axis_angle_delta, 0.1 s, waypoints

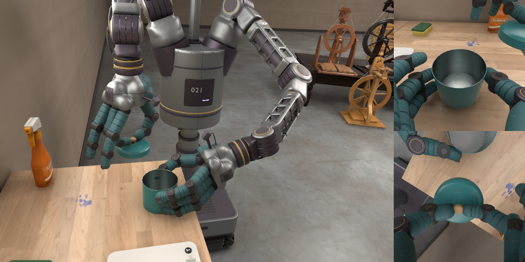R 647 -344 142, 1 1 -100, 61 -79 0, 14, tips 0 -24 208, 37 127 231, 0 18 210, -37 127 231. L 786 -261 63, 7 -94 -34, -100 -7 0, 98, tips 0 64 232, 37 -80 234, 0 -62 234, -37 -63 235. Camera 1490 -362 622, -86 24 -46, 23 97 7

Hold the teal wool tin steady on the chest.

right position: 5.0 2.2 3.2; rotation: 0.11 0.99 0.00 0.6; gripper: 0.0; thumb: 0.0 0.9 -0.5; index: 0.0 -0.3 0.1; middle: 0.0 -1.6 -0.8; ring: 0.0 -0.3 0.1
left position: 0.0 0.0 0.0; rotation: 1.00 -0.01 -0.02 0.2; gripper: 8.4; thumb: 0.0 -1.0 -0.1; index: 0.0 0.0 0.0; middle: 0.0 0.7 -0.1; ring: 0.0 0.5 0.0
